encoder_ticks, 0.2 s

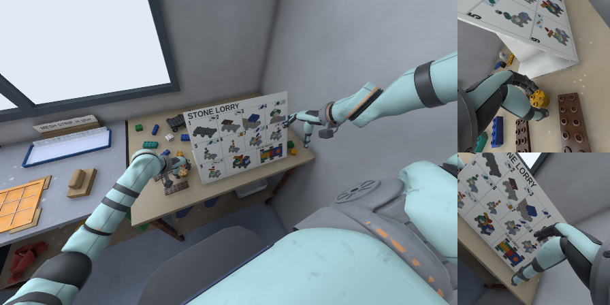R joints 18 147 -49 142 23 -6 107, 306 -409 237, 0 0 -100, 100 0 0, 81, tips 13 -10 103, 18 89 104, 3 90 105. L joints 41 14 -41 85 63 -75 11, 471 -33 18, -1 0 -100, -49 87 1, 41, tips 13 -13 105, 20 -66 106, 6 -66 105. Torso joints 281. Base. Head -28 49. Camera 105 -38 601, 51 -30 -80, -46 -89 4
2251,3718,1487,3664,2315,1978,3267,81,13,-10,103,18,89,104,3,90,105,2510,2212,1577,3011,2761,1191,2170,41,13,-13,105,20,-66,106,6,-66,105,281,0,0,2048,1735,2605

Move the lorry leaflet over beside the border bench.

2251,3718,1487,3664,2315,1978,3267,81,13,-10,103,18,89,104,3,90,105,2515,2214,1578,3021,2767,1179,2181,41,13,-12,105,20,-67,106,6,-66,106,281,0,0,2048,1735,2605
